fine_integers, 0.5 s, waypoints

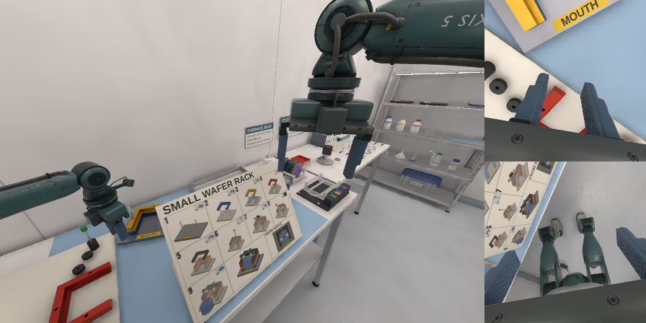R 413 -56 376, 0 0 -100, 0 -100 0, 110. L 384 468 103, 1 0 -100, -25 -97 -1, 38. Base. Camera 119 19 520, 88 19 -44, 21 -98 0
41292,-5588,37634,-31407,-2,18,11000,38437,46795,10286,-31125,3981,-171,3790,0,0,0

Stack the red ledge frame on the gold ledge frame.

41263,-5605,37619,-31410,-4,-2,11000,24729,49174,8311,-29933,-9512,-4,3790,-2,5,1
